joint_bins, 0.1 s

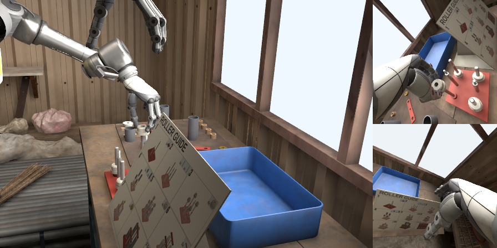R joints 66 82 -28 98 -101 91 -147, 596 -373 470, 0 0 -100, 100 -6 0, 104, tips 9 -10 133, 25 112 135, 7 113 135, -11 113 131. L joints 53 34 -61 121 32 -85 62, 586 1 173, 1 -2 -100, -91 41 -1, 28, tips 15 -26 134, 26 -71 136, 7 -70 135, -11 -46 60. Torso joints 782. Base. Camera 715 -1088 569, 0 94 -33, 100 1 4

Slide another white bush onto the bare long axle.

128 128 128 128 128 128 128 255 128 128 128 128 128 128 128 128 128 128 128 128 127 128 127 128 127 129 128 33 128 128 128 128 128 128 128 128 128 128 128 128 128 128 128 128
